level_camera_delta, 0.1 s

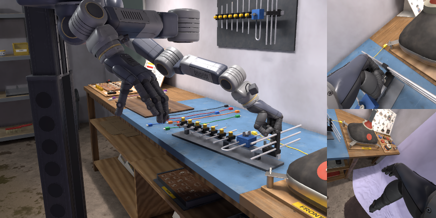R -58 188 714, 0 100 0, 91 0 -42, 96, tips 15 -12 123, 21 106 124, 4 106 125, -13 107 122, -28 104 102. L 332 367 989, 2 98 -20, -99 0 -12, 0, tips 21 -44 80, 17 -49 125, 6 -44 75, -10 -40 66, -23 -39 59. Base. Camera 452, -1 24 97, 100 4 0

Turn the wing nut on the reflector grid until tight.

R500500500500500500500 L491500494500500500500t500500500i500500500m500500500r500500501l500500500 B500500500
